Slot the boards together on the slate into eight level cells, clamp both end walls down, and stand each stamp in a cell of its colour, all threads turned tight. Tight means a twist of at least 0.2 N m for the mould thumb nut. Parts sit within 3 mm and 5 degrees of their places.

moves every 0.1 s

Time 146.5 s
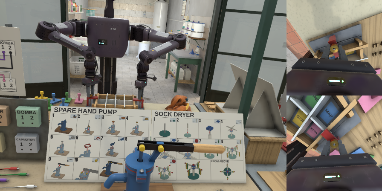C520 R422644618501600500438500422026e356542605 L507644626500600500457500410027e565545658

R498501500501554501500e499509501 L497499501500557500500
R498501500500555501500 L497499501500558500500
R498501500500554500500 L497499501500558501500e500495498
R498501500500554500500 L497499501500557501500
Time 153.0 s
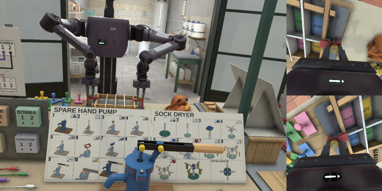C520 R422645618500600500596500470027e365530603 L507645626500600500599500517027e565548660

R498500500500553500500 L498500500499553500500
R499500500500557500500 L498500500500557500500
R499500500500557500500 L498500500500558500500e499497496
R499500500500557500500 L497500500500558500500
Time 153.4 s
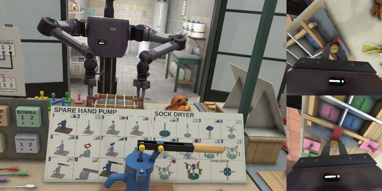C520 R422645618501600500542500409027e360536604 L507645626500600500579500439027e565547660

R499500500500558500500 L497500500500558500500
R499500500500558500500e496511501 L497500500500559501500e499497497
R499500500500557500500 L497500500500559501500
R499500500501557500500 L497500500500558501500
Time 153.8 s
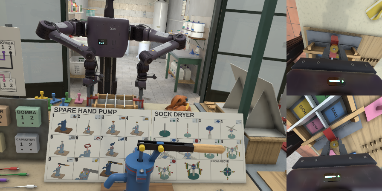C520 R422645618501600500457500410027e357541605 L507645626500600500503500400027e565546659

R499500500501558500500 L497500501500558501500e500496498
R499500499501557500500 L497500501500558501500
R499500499500557500500e498510502 L497500501500558501500
R498500499500558500500 L497500501500558501500
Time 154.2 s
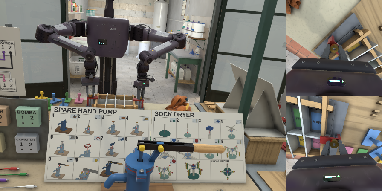C520 R422645618500600500406501465027e355546606 L507645626500600500433500426027e565545658

R498500499500558500500 L497500501500559501500e499496497
R498500499500557501500e498507501 L497500501500558501500
R498500499500557501500e503496498 L497500501500558501500
R498500499500558501500 L498500501500558501500
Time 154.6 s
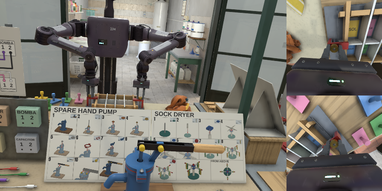C520 R422645618501600500419501559027e354549607 L507645626500600500401500517027e564543657

R498500499500558501500e501506501 L498500501500558501500
R498500499500557501500e502497498 L498500501500558501500
R498500500500557501500e502497498 L498500501500557501500
R497500500501558501500e499501500 L498500501500557501500
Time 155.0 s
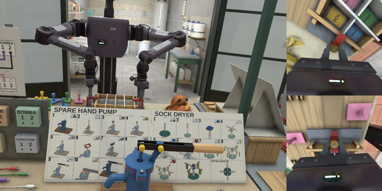C520 R422645618501600500494500600027e354549607 L506645626500600500450500587027e564542656

R497500500501557500500e502497500 L498500501500557500500
R497500500501557501500 L498500501500557500500
R498500500501556501500e499504500 L498500501500556500500
R498500500500547500500 L498500501500547500500
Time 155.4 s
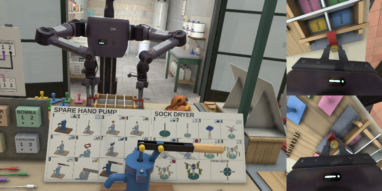C520 R422645618500600500572500569027e354550607 L506645626500600500534500594027e564540656

R498500500500534500510 L498500500500535500510e498496495
R498500500500519500500 L498499500500519500500
L498499500500506500500
hold
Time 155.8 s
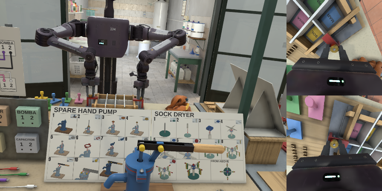C520 R422645618500600500591500542027e353552607 L506645626499600500562500578036e564539655

hold
hold
R500499502500498500500 L500500502500498500500
R500499502500488500500 L500500502500488500500
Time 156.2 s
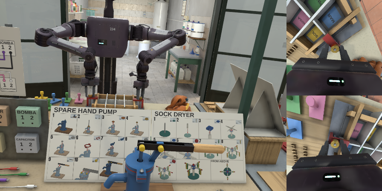C520 R422645617500600500590500543037e353551607 L506645626500600500562500579037e564539655

R499500501500475500500 L499499501500475500500
R499500501500461499500 L499499500500462500500
R499499501500452499500e502490498 L499499501500452500500
R499499501500449500500 L499499501500448499500
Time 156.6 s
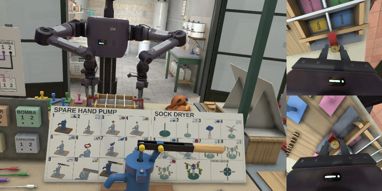C520 R422645618501600500555499583037e354549607 L506645626499600500512500599037e564541656

R500499501499448500500 L499500501500448499500e499503497
R499500501500447500500 L500500501500448500500
R499500501500447500500e505489497 L500499501500447500500
R499500501500447499500 L499499501500447500500
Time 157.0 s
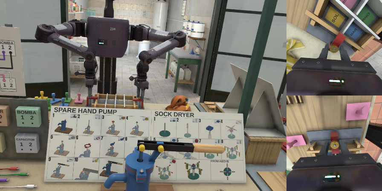C520 R422645618500600500478500598037e356545605 L506645626500600500437499577037e564542657

R500499501500447499500 L499499501500448500500e500502500
R499499501500448500500e507488497 L499499501500447500500
R499499501499448500500 L499499501500447500500
R500499501499447499500 L499500501500448499500
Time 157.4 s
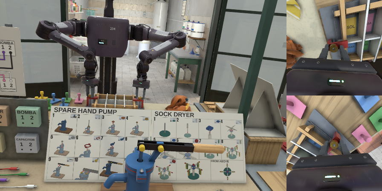C520 R422645617500600500414500552037e359540604 L506645626499600500400499507037e565543658

R499500501500447499500e505488499 L499500501500448499500
R499500500500448500500 L499499501500447500500
R499499501500448500500 L499499501500447500500
R499499501500448500500e507487499 L499499501500448500500e499500498
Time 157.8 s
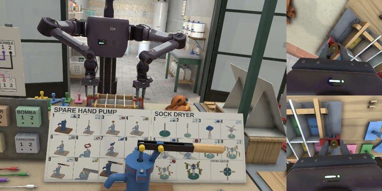C520 R422645618500600500403500474037e362535604 L506645626500600500425500433037e565545659

R499500501500449499500 L499499501500449500500
R499500501500457499500e500499500 L499499501500457500500
R499499501500469500463e497504500 L499500501500469500463
R498500501500483500500 L499500500500483500500
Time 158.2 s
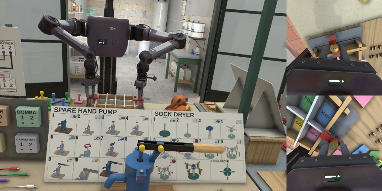C520 R422645618500600501438501421037e363533604 L506645626499600500480500402037e565545659

hold
hold
hold
R499499499499500500500
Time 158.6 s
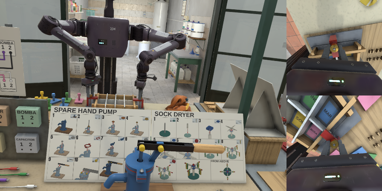C520 R422645618500600501442501418026e363533604 L506645626499600500485500401027e565546659

hold
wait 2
R499499499499513500500 L499499501500511500500
R499499499499527500500 L499499501500525500500
R499500499500540500500 L499499500500537500500
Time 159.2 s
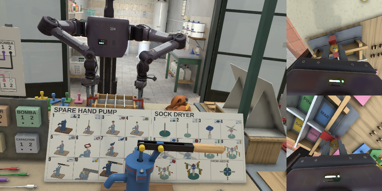C520 R422645618501600500428501431026e362535604 L506645626499600500467500406027e565546659

R499500499500550500500 L499499500500546500500
R499500499500554500500e494511501 L499499500500549500500e498496495
R499500499500555500500 L499499500499550500500
R498500499500555501500 L499499500499550500500
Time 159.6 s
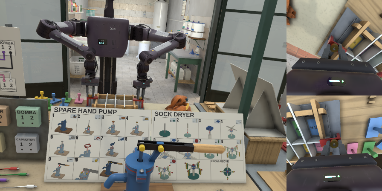C520 R422645618501600500400501502026e359540605 L506645626499600500413500451027e565544658

R498500499500555501500 L498499500499550500500
R498500500500555500500e495510502 L498499499499551500500e499494496
R498500500500554500500 L498499500500551500500
R498500500500554501500 L498499500500550500500
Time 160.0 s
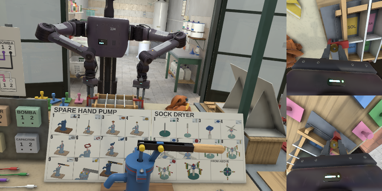C520 R422645618501600500434500575025e356545606 L507645626500600500403500525025e564543657

R499500500500553501500 L498499500500551501500
R499499500500545500500e497505501 L498499500499551501500
R499499500500535500500 L498499500499550500500
R500499500500521500500 L498499501500542500500e498496495
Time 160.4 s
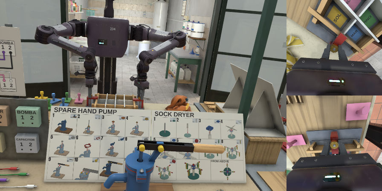C520 R422645618500600500492500600027e355548606 L506645626500600500446500584026e564542657

R500500500 L498499501500532500500
L499499501500519500500
hold
hold
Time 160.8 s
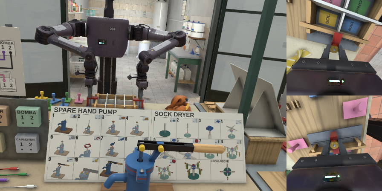C520 R422645618500600500499500600027e355548606 L506645626500600500473500596027e564541656

L499499501
L499499501500501500500
R500500500500507500500 L499499501500507500500
R500500500500518500500 L499499501500518500500
R500500500500520500511 L499499501500520500511
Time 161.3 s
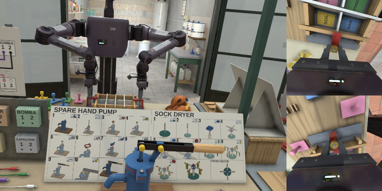C520 R422645618500600500506500600027e355549607 L506645626500600500480500598027e564541656

R499500500500511500500 L499499501500511500500
hold
hold
hold
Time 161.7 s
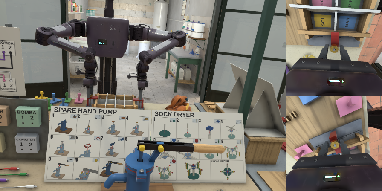C520 R422645617500600501520499598038e354550607 L506645626500600500495500600038e564541656

hold
R500492501e501490498 L499493501
R500480501e503478497 L500482500
R501474492499495500500e501474498 L504473494500496500500e502496503
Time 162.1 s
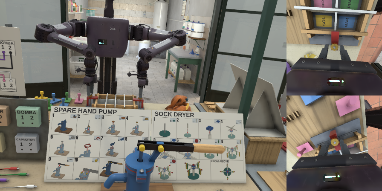C520 R422640617500600500519500598038e355545606 L506640625500600500494500600038e565540657

R504474477500487500500e500477499 L512468483500489500500e501488506
R507483462500479500500e503484499 L519472471500484500500e501485503
R509497451500474500500e510491497 L525480461500480500500e498490496
R511506447500472500500e516495495 L527487457500477500500e496493490
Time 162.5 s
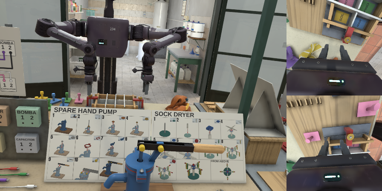C520 R425635599500600500486500599038e357537605 L515629611499600500468500595038e565535659

R511508446500471500500e520497494 L528489457500476499500
R510508448499471500500e524499494 L527488458500477499500
R509508450499471500500e526500494 L526487460500478500500
R507511461499476499500e524507496 L522489467499481500500
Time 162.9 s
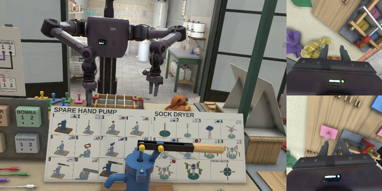C520 R429639576500600501446499584038e367536602 L527624591499600501437499578038e562532653

R504514476499486499500 L515493476499486499500e494499487
R501512489499494500500 L508495486500492499500
L502497495
hold
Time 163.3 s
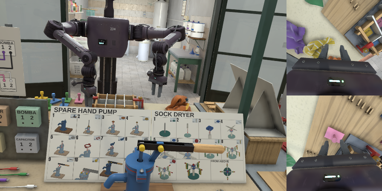C520 R430644571500600500438500579038e372538601 L530623586500600501430499571038e560532649

hold
hold
hold
R499511501
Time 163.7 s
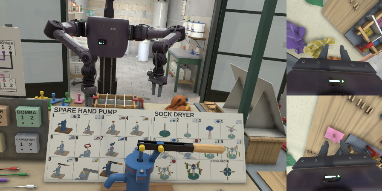C520 R430644571500600500438500579038e371538601 L530623586500600500430500571038e560532650

R499521501 L499499501
R500524501
R500520501500500500462
R499512502
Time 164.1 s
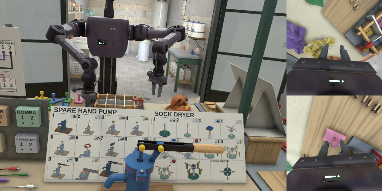C520 R430653571500600500438500579038e374544601 L530623586500600500430500571038e560532650

hold
hold
hold
hold
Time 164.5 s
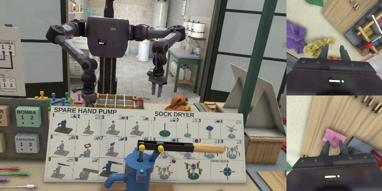C520 R430654571500600500438500579024e374545601 L530623586500600500430500571038e560532650

hold
hold
R499497501
R499484501
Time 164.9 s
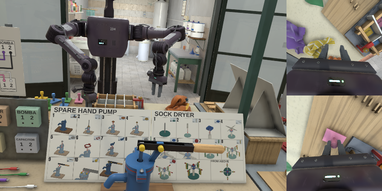C520 R430653571499600500438500579021e374545601 L530623586500600500430500571038e560532650

R499468501
R500452502
R504445507
R519458521500501500500
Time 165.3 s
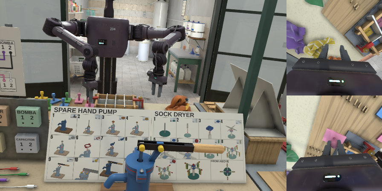C520 R432633573500600499439501579021e370535602 L530623586500600500430500571038e560532650

R534478536
R542492543501501500500e532494498
R544498545e539492500
R544500546500501500500e540499501
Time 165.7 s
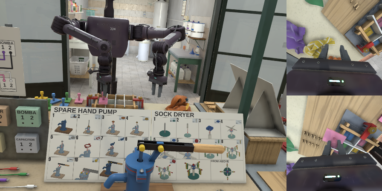C520 R449629588500600500440500580021e382531601 L530623586500600500430500571038e560532649

R542500546e540505503
R542500545500501499500e546499508
R539503543500502500500e547499511
R528509530e535507509
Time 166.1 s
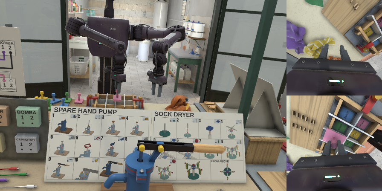C520 R471631609499600500442500581021e402531603 L530623586500600500430500571038e560532649

R515516517e519510505
R504512507
R499503502500500499500
hold
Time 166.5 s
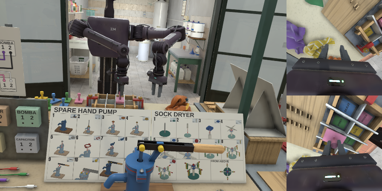C520 R473635611500600500442500581021e407534604 L530623586500600500430500571038e560532649

hold
hold
R500499501
hold
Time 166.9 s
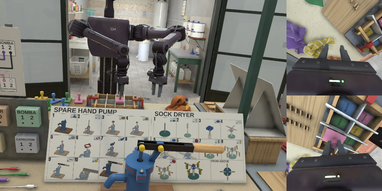C520 R473635611500600500442500581021e407534604 L530623586500600500430500571038e560532649

R499501501
R499502501
R499503501
R499505501
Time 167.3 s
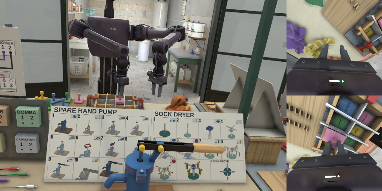C520 R474636611500600500442500581021e407535604 L530623586500600500430500571038e560532649

R498506501
R498505501
R499502501
hold
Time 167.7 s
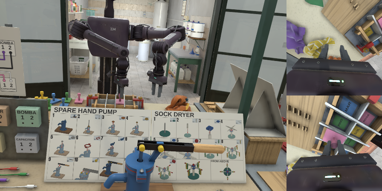C520 R473638611500600500442500581021e407536604 L530623586500600500430500571038e560532649

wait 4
R499498501
hold
hold
hold
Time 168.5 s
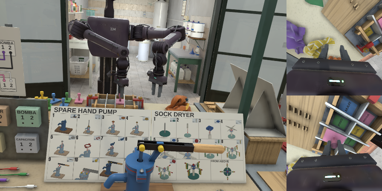C520 R473638611500600500442500581021e407536604 L530623586500600500430500571038e560532649

R499507501
R499515501
R499517501
R498515501
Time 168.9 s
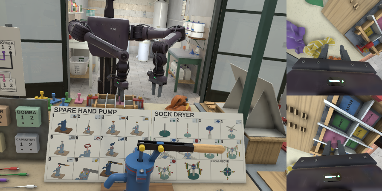C520 R474644611500600500442500581021e408540605 L530623586500600500430500571038e560532649

R499510501
R499507501
R499504501
R499503501499500500515
